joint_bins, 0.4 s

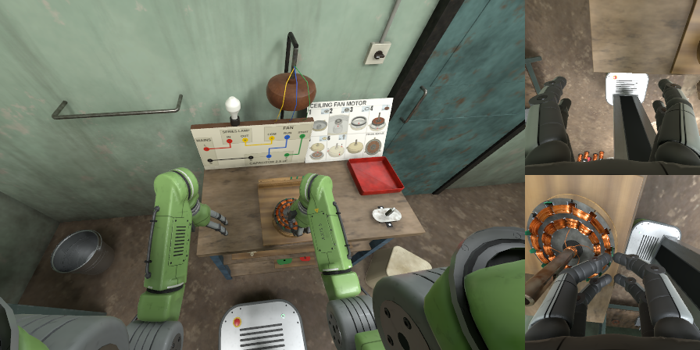R joints -2 -38 67 76 136 133 -58, 390 -167 106, -1 8 -100, -98 -22 0, 2, tips 18 -9 147, 18 9 147, -18 9 147, -18 -9 147. L joints -7 -46 84 77 117 151 -145, 381 159 187, 0 0 -100, 0 -100 0, 126, tips 18 74 147, 18 -74 147, -18 -74 147, -18 74 147. Torso joints 790. Base. Camera 105 -8 829, 59 -6 -80, -11 -99 0

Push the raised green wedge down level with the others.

128 130 124 128 131 124 131 1 128 141 122 128 111 119 128 110 119 128 145 119 128 128 128 128 128 128 128 255 128 128 128 128 128 128 128 128 128 128 128 128 128 128 128 128
